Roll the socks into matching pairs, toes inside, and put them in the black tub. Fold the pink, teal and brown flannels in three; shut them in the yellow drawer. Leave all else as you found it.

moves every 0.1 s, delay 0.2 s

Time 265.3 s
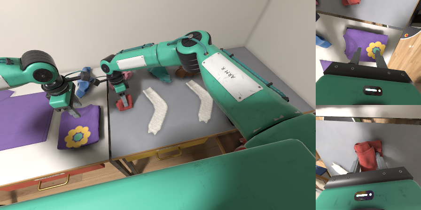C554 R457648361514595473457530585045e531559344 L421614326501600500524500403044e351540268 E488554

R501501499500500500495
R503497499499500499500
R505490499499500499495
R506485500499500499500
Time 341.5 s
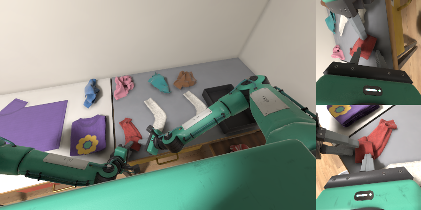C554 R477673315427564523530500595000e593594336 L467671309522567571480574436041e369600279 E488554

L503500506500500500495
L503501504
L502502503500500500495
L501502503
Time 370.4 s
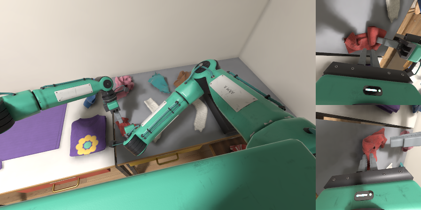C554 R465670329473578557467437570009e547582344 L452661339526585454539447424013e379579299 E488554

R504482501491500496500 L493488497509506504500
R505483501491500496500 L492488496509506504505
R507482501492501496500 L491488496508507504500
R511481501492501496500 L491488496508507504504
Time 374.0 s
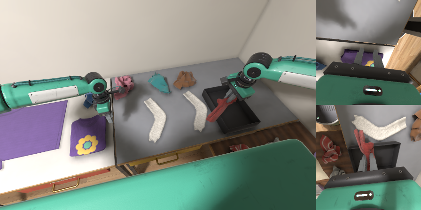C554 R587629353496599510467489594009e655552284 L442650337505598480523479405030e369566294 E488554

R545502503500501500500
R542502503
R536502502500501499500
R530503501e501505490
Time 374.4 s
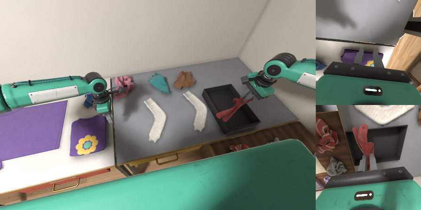C554 R608631355496599510468490594009e658555272 L442650337505598480523479405030e368566294 E488554

R521503500500501500500e500505494
R513504500e500503498
R506505500500501499500
R501507499
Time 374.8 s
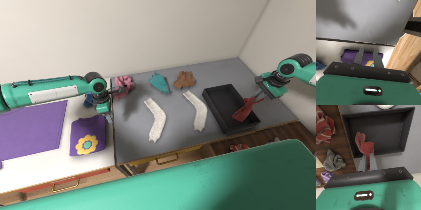C554 R621632356496599510469490595009e659557266 L441649337505598480523479405030e368566294 E488554

R499510499
R499514499
R499516499
R499518498
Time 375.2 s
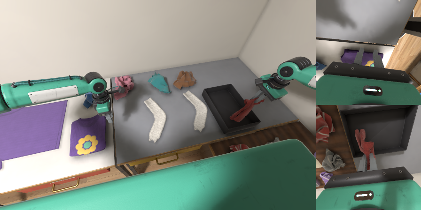C554 R623636356497599510470490595009e659557267 L441650337505598480523479405030e368566294 E488554

R499519498
R499519499
R499511499
hold
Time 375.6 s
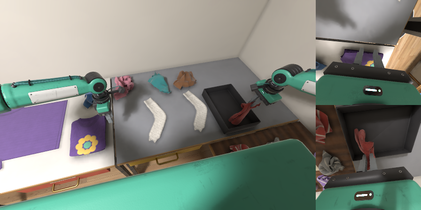C554 R623643356497600509470490595009e659557269 L441650337505598480523479405030e368566294 E488554

hold
hold
hold
hold
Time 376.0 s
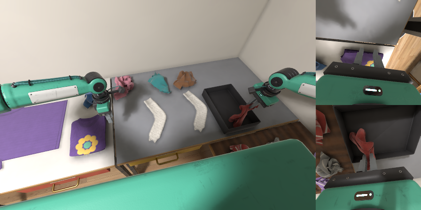C554 R623647356497599510470490595009e658556271 L441650337505598480523479405030e368566294 E488554

hold
R499498499 L498500499
hold
hold
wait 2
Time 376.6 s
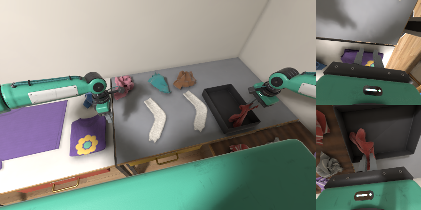C554 R623647356497599510470490595009e658556271 L441650337505598480523479405030e368566294 E488554

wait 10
R499490501
R500482503
R500480505
R499482505
R498486507
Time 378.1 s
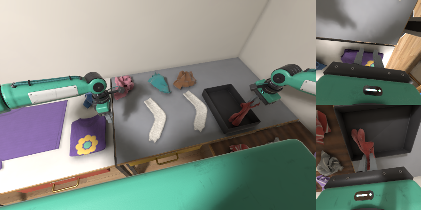C554 R623642357497599510470490595009e659556270 L441650337505598480523479405030e368566294 E488554

R498489508
R498493509
R497495510501501500500
R497496511
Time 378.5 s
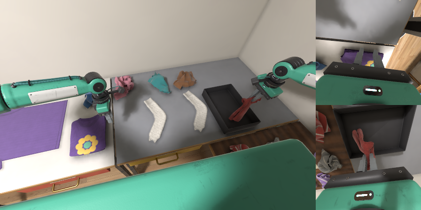C554 R623637361497599510470490595009e658556272 L441650337505598480523479405030e368566294 E488554

R497496512501501501500
R496497514501501501500
R495497516501501500500
R495498517501501500500
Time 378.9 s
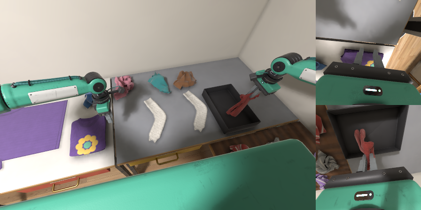C554 R621636366496599511471488595009e657555276 L441650337505598480523479405030e368566294 E488554

R495498518501501500500
R495498519501501500500
R494497519501501500500
R495498512501501500500
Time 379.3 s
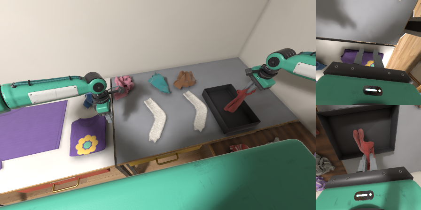C554 R620636374496599512472487595009e655553283 L441650337505598480523479405030e368566294 E488554

hold
hold
hold
hold
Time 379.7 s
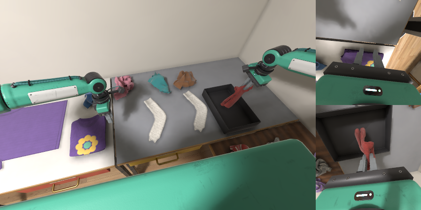C554 R618636379496599513473486595009e653552288 L441650337505598480523479405030e368566293 E488554

hold
hold
hold
hold
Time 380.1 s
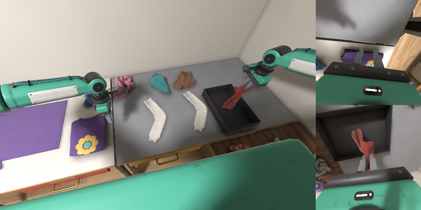C554 R618636379496599513473486595009e653552288 L441650337505598480523479405030e368566294 E488554

hold
hold
hold
hold
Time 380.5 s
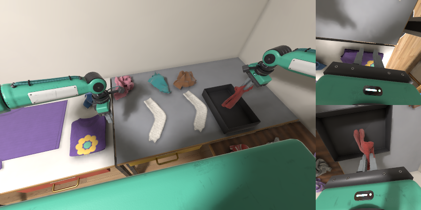C554 R618636379496599513473486595009e653552288 L441650337505598480523479405030e368566294 E488554

hold
hold
hold
hold
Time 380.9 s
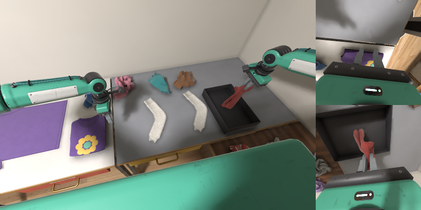C554 R618636379496599513473486595009e653552288 L441650337505598480523479405030e368566294 E488554

hold
hold
hold
hold
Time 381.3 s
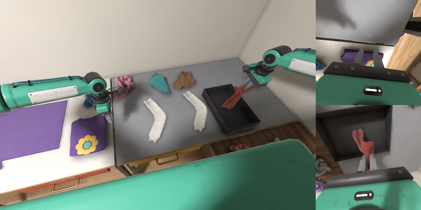C554 R618636379496599513473486595009e653552288 L441650337505598480523479405030e368566294 E488554

hold
hold
hold
hold
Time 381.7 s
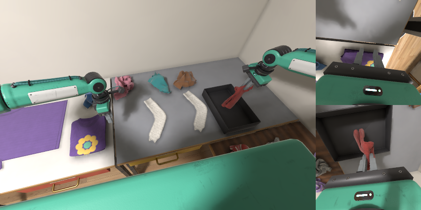C554 R618636379496599513473486595009e653552288 L441650337505598480523479405030e368566294 E488554

hold
hold
R499499499504504501500
R499500500509507501500
R499501500512508502500
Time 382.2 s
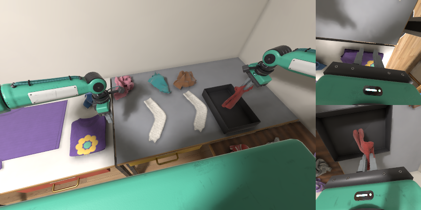C554 R618636379496599513473486595009e653552288 L441650337505598480523479405030e368566294 E488554

R499502500512508502500
R499504500512508501500
R498505499512509501500
R498505499512509502500
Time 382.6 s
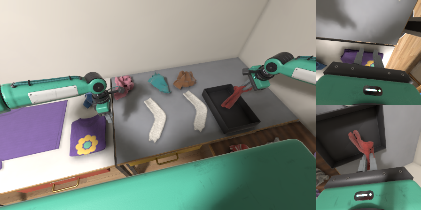C554 R618637379496596529484471594009e655554282 L441650337505598480523479405030e368566294 E488554

R499505499511508502500
R500506496507505501500
R501508491502503500500
R503511487500502500500
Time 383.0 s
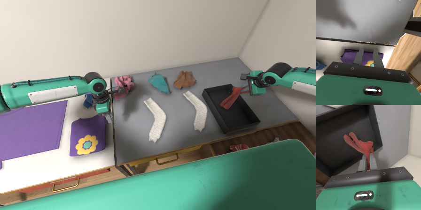C554 R618640379499589546497454589009e657555277 L441650337505598480523479405030e368566294 E488554

R503513484
R503511482501501500500
R504508481500502500500
R504506481499502500500
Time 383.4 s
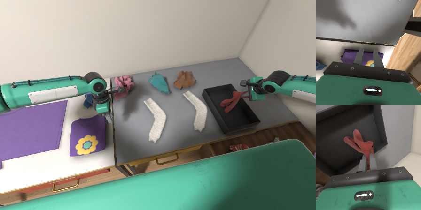C554 R619645375499589546499454589009e658556273 L441650337505598480523479405030e368566294 E488554

R503504483497501500500
R503502483496500500500
R503501482496500500500
R504501482497500500500
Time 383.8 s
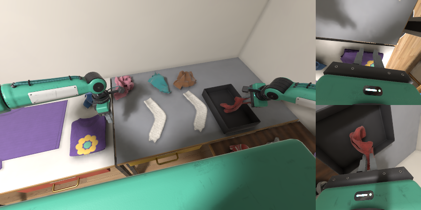C554 R621648367500590544501456590009e659556269 L441650337505598480523479405030e368566294 E488554

R504501482497500500500
R503501482497500500500e500504488
R503501483496500500500
R503501485495500500500
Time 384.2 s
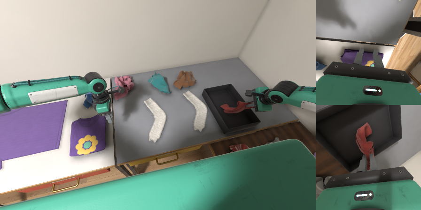C554 R623649360500592540500460592009e660556263 L441650337505598480523479405030e368566294 E488554

R503502484493500500500
R502502484493499500500
R503501484493499500500
R503501484493499500500
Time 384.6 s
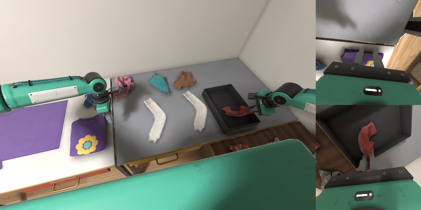C554 R624651353500595532500468595009e660557259 L441650337505598480523479405030e368566294 E488554

R502501485493499501500
R502501486493499500500
R502500487493499500500
R501500491
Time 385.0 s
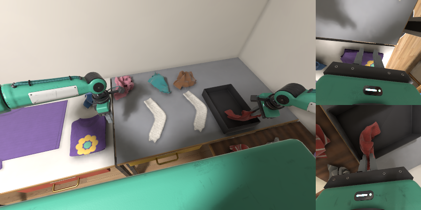C554 R626652347499598522498478598009e660557258 L441650337505598480523479405030e368566294 E488554

hold
hold
hold
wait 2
R500500499494498499500
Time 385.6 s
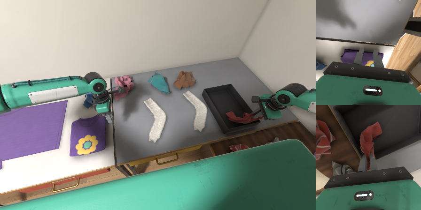C554 R626652344499598517497483598009e660557257 L441650337505598480523479405030e368566294 E488554

R499502498488496499500
R498503499486496499500
R498503499486496498500
R499503498486496498500
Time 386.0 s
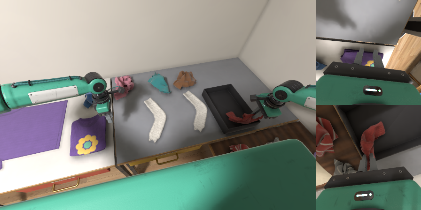C554 R626653344500600506494494600009e660556262 L441650337505598480523479405030e368566294 E488554

R499503498486496499500
R498503498486496499500
R497503499486496498500
R497503499486495497500
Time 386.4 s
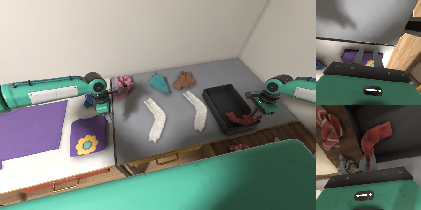C554 R626655344502599486488514598009e658556274 L441650337505598480523479405030e368566294 E488554

R497504500485494497500
R497504500485493496500
R496504502486493496500
R495504502486493496500
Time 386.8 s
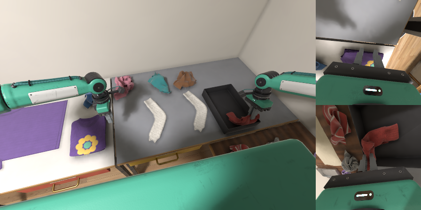C554 R625657344508593465481536591009e653556287 L441650337505598480523479405030e368566294 E488554

R494504502486493496500
R494505503486493496500
R494505502486493496500
R495505503488493496500
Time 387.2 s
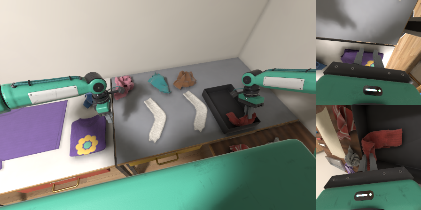C554 R623660345517584448475555580009e646558302 L441650337505598480523479405030e368566294 E488554

R495505503490493495500
R494505504490493495500
R494505504490493495500
R494505505491493495500
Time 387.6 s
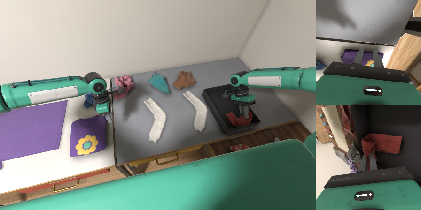C554 R622662346527573437472568567008e636562314 L441650337505598480523479405030e368566293 E488554

R494506505491493495500
R493506505490493495500
R493506505491493495500
R496503503494495497500
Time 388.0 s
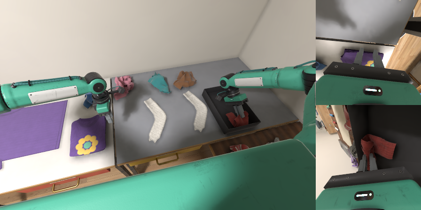C554 R619666349540560430471580552008e626568324 L441650337505598480523479405030e368566293 E488554

hold
hold
hold
R499498499
